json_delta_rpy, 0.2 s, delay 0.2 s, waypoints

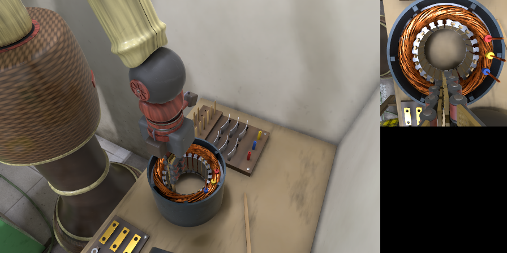R 368 -407 176, 0 1 -100, 69 -72 0, 0. Camera 335 -710 684, 16 63 -76, 95 -29 -4

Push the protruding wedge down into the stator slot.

{"arm": {"position": {"x": -1.4, "y": 2.5, "z": -46.0}, "rotation": {"roll": -0.2, "pitch": 0.0, "yaw": 0.0}}}
